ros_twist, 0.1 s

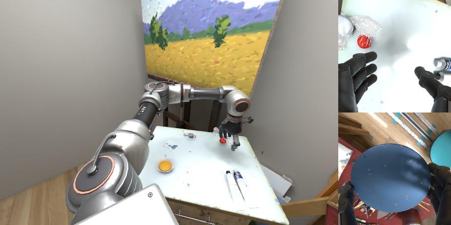R 413 -481 995, 0 1 -100, -78 62 0, 126, tips 0 -80 142, 23 63 147, 0 65 146, -23 62 147. L 611 361 985, 18 6 -98, -42 -90 -13, 66, tips 0 45 145, 23 -38 147, 0 -39 147, -23 -39 147. Base. Head 60 28. Camera 95 79 1417, 44 76 -47, 87 -50 0

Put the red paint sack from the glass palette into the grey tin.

right_twist: {linear: {x: 0.000, y: 0.000, z: 0.000}, angular: {x: 0.00, y: 0.00, z: 0.00}}
right_gripper: {position: 0.112}
right_thumb: {thumb_x: 0.000, thumb_y: 0.000, thumb_z: 0.000}
right_index: {index_x: 0.000, index_y: 0.000, index_z: 0.000}
right_middle: {middle_x: 0.000, middle_y: 0.000, middle_z: 0.000}
right_ring: {ring_x: 0.000, ring_y: 0.000, ring_z: 0.000}
left_twist: {linear: {x: 0.130, y: 0.163, z: -0.017}, angular: {x: 0.05, y: -0.18, z: 0.09}}
left_gripper: {position: 0.057}
left_thumb: {thumb_x: 0.000, thumb_y: -0.032, thumb_z: 0.000}
left_index: {index_x: 0.000, index_y: 0.000, index_z: 0.000}
left_middle: {middle_x: 0.000, middle_y: 0.000, middle_z: 0.000}
left_ring: {ring_x: 0.000, ring_y: 0.000, ring_z: 0.000}
cmd_vel: {linear: {x: 0.000, y: 0.000}, angular: {z: 0.00}}
head: {pan: 0.00, tilt: 0.00}
